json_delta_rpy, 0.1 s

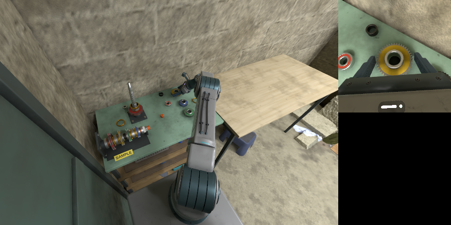R 736 -291 25, 55 46 -70, 64 -77 0, 93. Camera -6 117 747, 60 -28 -75, -42 -91 0

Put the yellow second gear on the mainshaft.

{"arm": {"position": {"x": 0.0, "y": 0.8, "z": -0.9}}}
